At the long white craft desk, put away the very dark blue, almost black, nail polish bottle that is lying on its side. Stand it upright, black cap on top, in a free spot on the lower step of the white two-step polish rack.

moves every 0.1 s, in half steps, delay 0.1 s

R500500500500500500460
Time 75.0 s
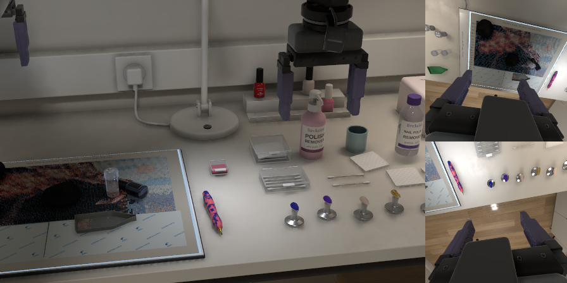C527 R539594453500600500599500511094e563495391 L410586489500600500599500512094e377561411

R485518487503492503460
R462548468506478508460
R444566458509472511500
R440566462512470511473
R439562472513470512500
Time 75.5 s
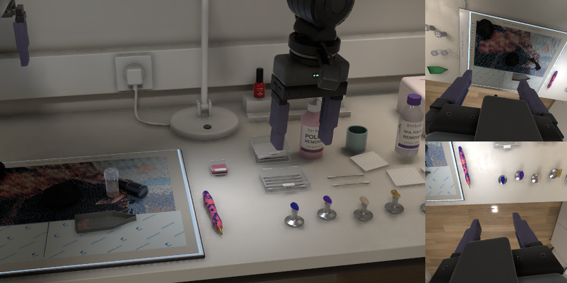C527 R530605446493600505596505528059e564508383 L410586489500600500599500512094e377561411

R437560481513470512500e496532478
R433556491513470509500e494528495
R431552505513470509500e486556498
R423548522515470511500e476582497
R418542537516472509500
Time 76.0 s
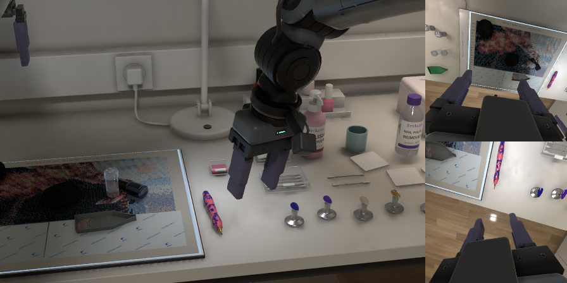C527 R509622444479597514581509558053e560528376 L410586489500600500599500512094e377561411

R420534549513476506500
R424526561512478505500
R427518569512480505500
R433512571510484504500
R436508577510486504500
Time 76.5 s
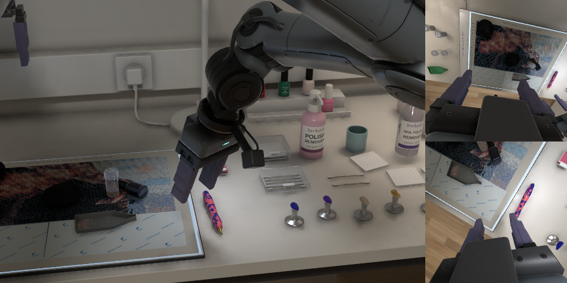C527 R490629459471594519567506574053e550547383 L410586489500600500599500512094e377561411

R437506578509488502500
R439506580507490501500
R439504580507492501500
R443506572507492501500
R446510559506492503500
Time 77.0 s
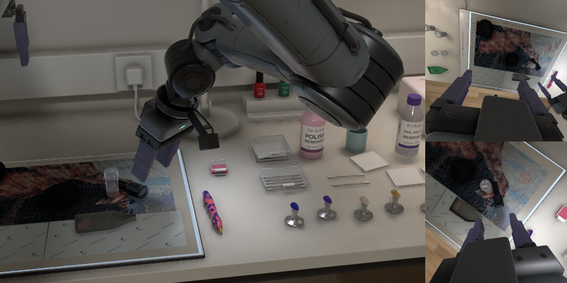C527 R472631481467592523559502581053e534558400 L410586489500600500599500512094e377561411

R464508537504496501500
R485502514
hold
hold
R501504501
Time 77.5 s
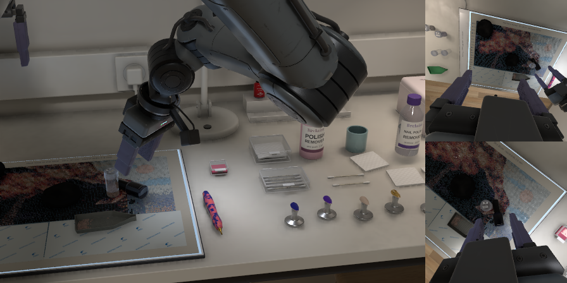C527 R465632487465591524557500582053e526561407 L410586489500600500599500512094e377561411

R502532504498498496500
R503560503495498493500
R500556503496500496500
R501542501
R501532499500500497500
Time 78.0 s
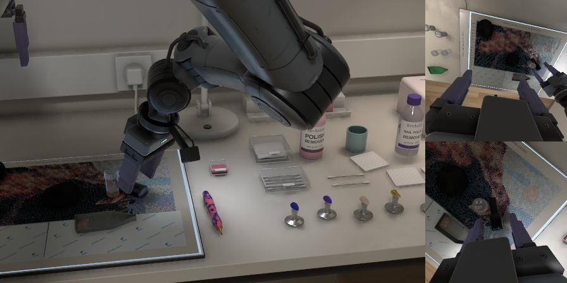C527 R466643488468592521556500583053e522562409 L410586489500600500599500512094e377561411

R500522497
R500510500
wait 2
R500500500500500500460
R500500500500500500460
R500500500500500500460
hold
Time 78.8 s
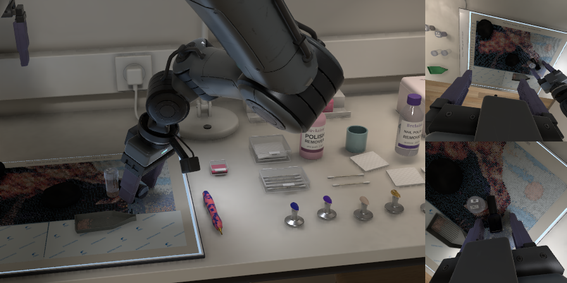C527 R466647488469593521556500583053e521564409 L410586489500600500599500512094e377561411

hold
R500500500500500500460
R500500500500500500469
hold
hold
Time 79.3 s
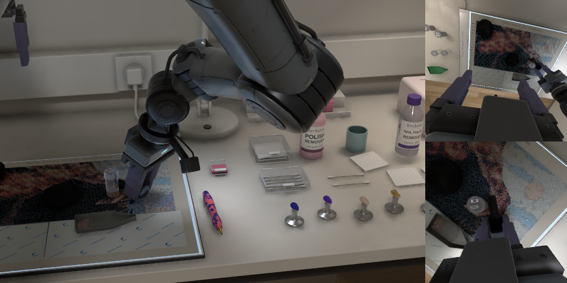C527 R466647488469593521556500583027e521564409 L410586489500600500599500512094e377561411

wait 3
R519484506500494500500
R536470511500486500500
R546472509500476500500
R541484499499468501500
R538496494499464501500
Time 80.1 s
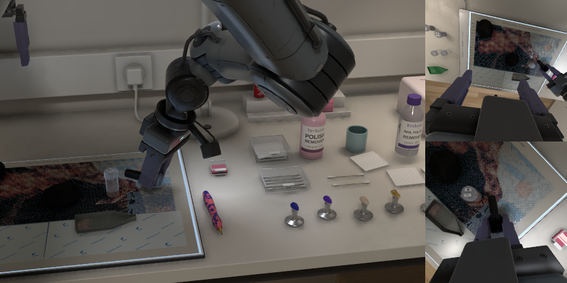C527 R473642489467593517544500590027e524560411 L410586489500600500599500512094e377561411

R535506494500466500500
R530516497500472500500
R523522499500480500500
R511520499500490500500
R504516498500496500516
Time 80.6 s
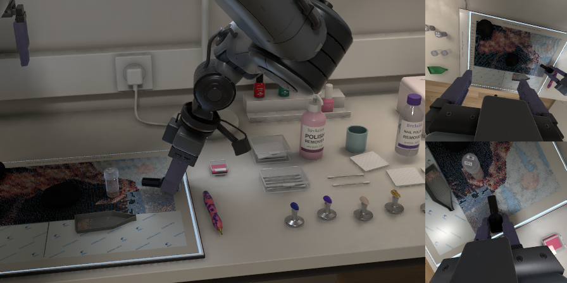C527 R481645489463593507519500598027e524555417 L410586489500600500599500512094e377561411

R501510499
hold
hold
hold
hold
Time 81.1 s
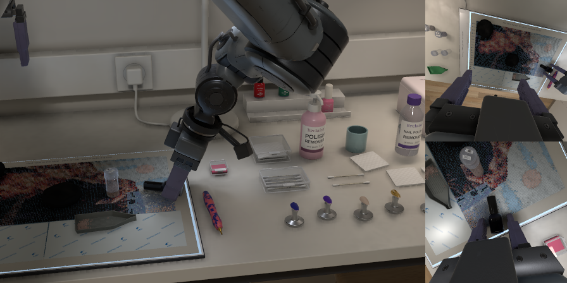C527 R482647488463593507518500598043e523555417 L410586489500600500599500512094e377561411

hold
hold
R493496502498500485500
R489494503493500469500
R485494505491500465500
R489494503492500464500
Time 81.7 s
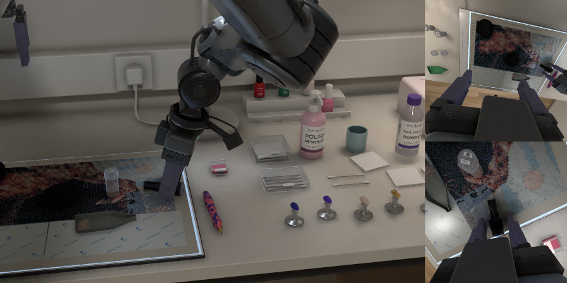C527 R480646489477597504518501598043e521555420 L410586489500600500599500512094e377561411

R492496500492500464500
R489498501494500465500
R487500502494500465500
R487502502492500464500
R486502504492500464500
